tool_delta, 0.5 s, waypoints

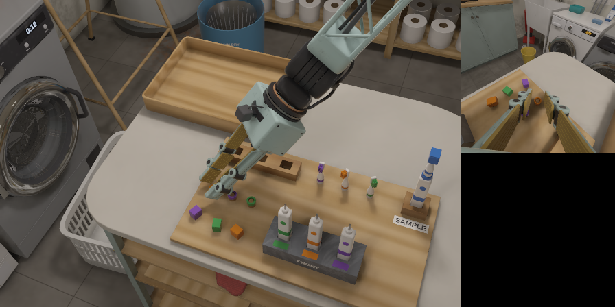R -106 909 651, -63 76 -19, -28 0 96, 35. Camera 1839, -6 78 62, 100 8 0

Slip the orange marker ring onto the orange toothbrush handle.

R500500500499500500479
